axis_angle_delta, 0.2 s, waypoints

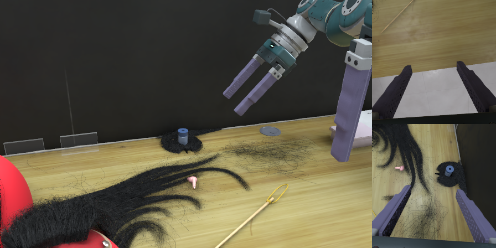R 229 -391 123, 64 -9 -76, -14 -99 0, 80. L 244 2 231, -2 -6 -100, -100 5 2, 80. Camera 536 273 414, -26 -86 -43, -96 29 1

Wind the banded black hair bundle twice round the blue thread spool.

done
